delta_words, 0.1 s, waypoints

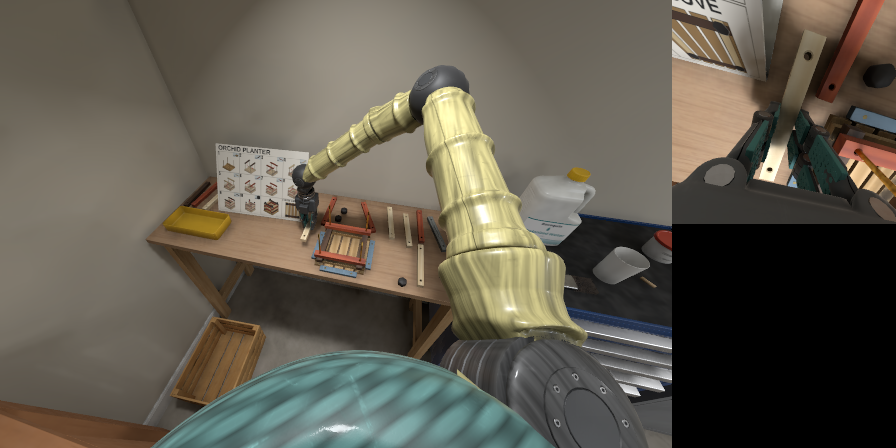R -112 728 711, 0 100 0, 97 0 -22, 21. Base. Head -27 46. Camera 781, 0 72 69, 100 0 0

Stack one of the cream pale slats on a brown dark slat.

R right 11 up 45 near 12 tipaway 0 close 21 B500500500
